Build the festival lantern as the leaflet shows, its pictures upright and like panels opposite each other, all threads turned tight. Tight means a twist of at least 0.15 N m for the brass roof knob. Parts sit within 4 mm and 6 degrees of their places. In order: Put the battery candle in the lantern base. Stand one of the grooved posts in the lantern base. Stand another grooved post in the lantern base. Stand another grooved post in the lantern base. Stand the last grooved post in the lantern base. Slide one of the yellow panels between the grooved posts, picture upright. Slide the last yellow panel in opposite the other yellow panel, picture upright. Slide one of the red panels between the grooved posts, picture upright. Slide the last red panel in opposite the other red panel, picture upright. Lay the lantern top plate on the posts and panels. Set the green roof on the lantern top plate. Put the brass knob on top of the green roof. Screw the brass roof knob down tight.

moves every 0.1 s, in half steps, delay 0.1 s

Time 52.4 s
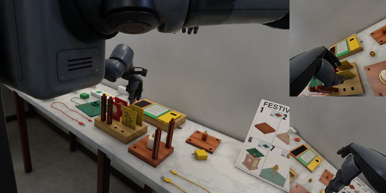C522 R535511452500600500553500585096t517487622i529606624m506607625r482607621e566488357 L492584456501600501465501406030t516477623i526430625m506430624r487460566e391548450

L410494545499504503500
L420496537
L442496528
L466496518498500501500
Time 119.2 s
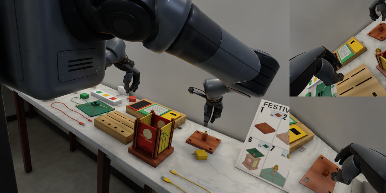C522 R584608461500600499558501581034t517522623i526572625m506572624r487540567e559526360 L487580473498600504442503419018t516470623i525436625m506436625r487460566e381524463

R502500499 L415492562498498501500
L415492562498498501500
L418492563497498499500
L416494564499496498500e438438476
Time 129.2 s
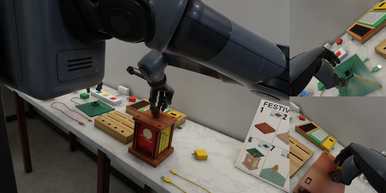C522 R521581434499600505562497579034t517519624i526570625m506569625r487542561e564519343 L440609524500600500433500426048t516485624i526421625m506421625r487460566e363518457

R517470489500506500500t500504500r500499504 L510530506
R538482473498508501500t500503500r500499503 L504512503
R561490461497512499500 L500502500500500500500
R574496452497516499500
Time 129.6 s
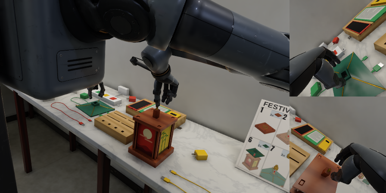C522 R528575430499600504566497575031t517523624i526571625m506570625r487540566e566512336 L441615526500600500431500428048t516485624i526421625m506421625r487460566e366520458

R580498447498516501500
R585500447498518501500
R587500446497518499500
R587500446497518499500
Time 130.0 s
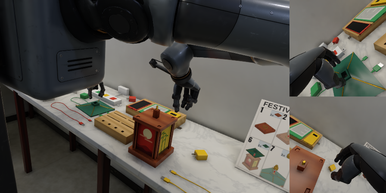C522 R546575418499600503575499566031t517523624i526571625m506570625r487540566e565500321 L441614525500600500430500428048t516485624i526421625m506421625r487460566e366520458

R584500445497518499500
R585500447497518499500
R585498447497518499500
R578500450497516499500
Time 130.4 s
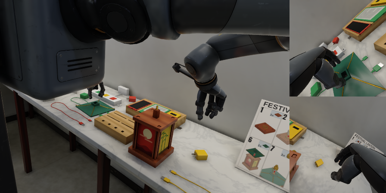C522 R565575406500600501583499555031t517523624i526571625m506570625r487540566e561488312 L441614525500600500430500428048t516485624i526421625m506421625r487460566e366520458

R568500458500514500500
R548500471500510500500
R528500481500506500500
R513500491498504501500
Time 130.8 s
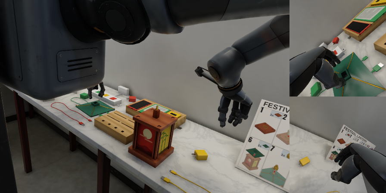C522 R578575398500600501588500547030t517523624i526571625m506570625r487540566e559482308 L441614525500600500430500428048t516485624i526421625m506421625r487460566e366520458

hold
hold
hold
hold
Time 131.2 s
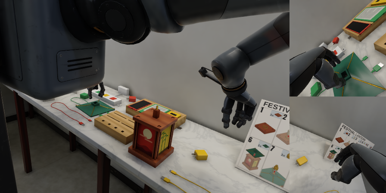C522 R579575398500600500589500546030t517523624i526571625m506570625r487540566e559482308 L441614525500600500430500428048t516485624i526421625m506421625r487460566e366520458

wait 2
R497502499
hold
R500500500
hold
L500502500
L500510500
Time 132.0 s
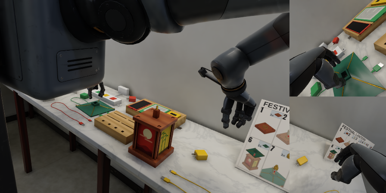C522 R579575398500600500589500546030t517523624i526571625m506570625r487540566e559482308 L441614526500600500430500428048t516485624i526421625m506421625r487460566e366520458

L499520498
L498536501
L499548503
L500542500
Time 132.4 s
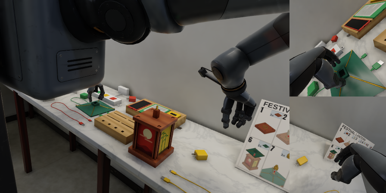C522 R578575398500600500589500546030t517523624i526571625m506570625r487540566e559482308 L441622526500600500431500428048t516485624i526421625m506421625r487460566e369525457

L500528500
L500512500
hold
hold
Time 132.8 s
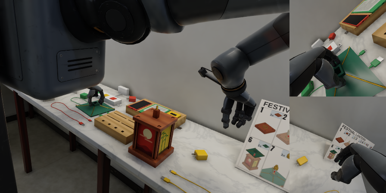C522 R579575398500600500589500546030t517523624i526571625m506570625r487540566e559482308 L441626526500600500430500428048t516485624i526421625m506421625r487460566e370528457

hold
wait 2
Lt501494500i499506500m500505500
hold
Lt500494500i499506500m500505500
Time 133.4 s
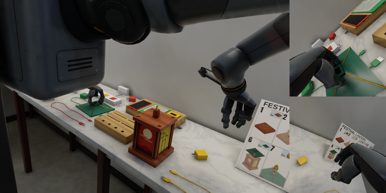C522 R579575398500600500589500546030t517523624i526571625m506570625r487540566e559482308 L441625526500600500431500428040t517481624i526425625m506424625r487460566e370528457

Lt500495500i499507500m500505500
Lt500495500i499507500m500505500
Lt500495500i500502500m500505500
Lt500500499i500500499m500505500
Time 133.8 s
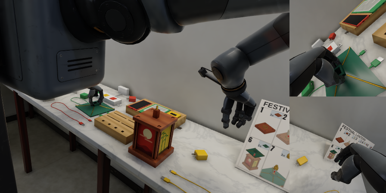C522 R579575398500600500589500546030t517523624i526571625m506570625r487540566e559482308 L441625526500600500431500428031t517478624i526430626m506430625r487460566e370528457

Lt500494498i499506498m500502499
Lt501484496i499512497m500506497r500500498
Lt502474493i499515497m500510496r500500497
L500492500t503471491i499515496m500511496
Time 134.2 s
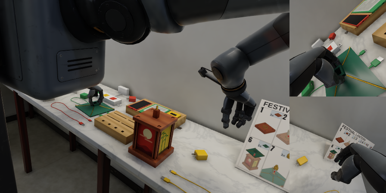C522 R579575398500600500589500546030t517523624i526571625m506570625r487540566e559482308 L441626526500600500431500428029t516477623i525432625m506431624r487460564e370528457

L500480500r500500497
L504460495r500500497
L516442483500498500500t504473492
L528432467r500500497e475466500
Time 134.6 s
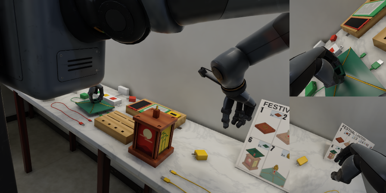C522 R579575398500600500589500546030t517523624i526571625m506570625r487540566e559482308 L443618524500600500431500428028t516476623i525432625m506431624r487460561e367524457

L544430450500498500500e479470499
L556434439500498500500
L561440432498498501500t505473492r500499498
L563446431498496501500
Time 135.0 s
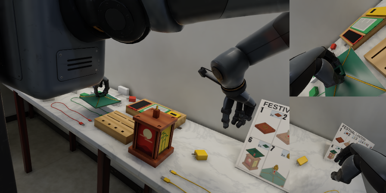C522 R579575398500600500589500546030t517523624i526571625m506570625r487540566e559482308 L454603512500600500432500426028t516476623i525432625m506431624r487459558e363520456

L565448430
L567448429500498500500i499515496m500511496r500499499
L567446434500498500500e525504514
L567446434500498500500e532504517
